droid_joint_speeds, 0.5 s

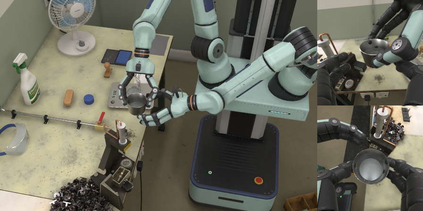R joints 33 -18 -5 135 17 28 17, 419 -459 255, 62 2 -79, 3 -100 0, 67, tips 0 -45 176, 15 45 178, -15 44 178. L joints -37 51 11 103 102 33 -71, 438 -414 249, 1 -95 -33, -100 -1 -1, 104, tips 0 65 176, 15 -62 178, -15 -62 178. Torso joints 451. Camera 1532 -130 1476, -66 -14 -73, -20 98 -1

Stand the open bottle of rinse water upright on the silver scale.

[0.02, -0.06, -0.43, -0.04, 0.06, 0.09, -0.28, 0.66, 0.000, 0.000, 0.000, 0.000, 0.000, 0.000, 0.000, 0.000, 0.000, 0.22, -0.34, -0.01, 0.35, -0.23, 0.16, 0.03, 0.31, 0.000, 0.000, 0.000, 0.000, 0.000, 0.000, 0.000, 0.000, 0.000, 0.000]
